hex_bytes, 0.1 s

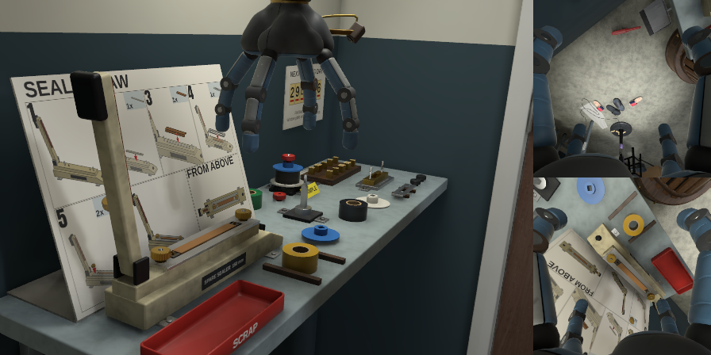R 32 151 828, 0 100 0, -44 0 -90, 187, tips 0 -104 179, 103 0 179, 0 103 179, -103 0 179. L -304 80 395, 0 100 0, 30 0 95, 195, tips 0 110 179, 110 0 179, 0 -110 179, -110 0 179. Base. Camera 365, 1 26 96, 100 -5 0

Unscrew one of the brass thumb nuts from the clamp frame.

7E58068327F87EA92521C8008218027C58008038007C580383B8008038037F7805800800800000800800800800800800800800800800800800800800800
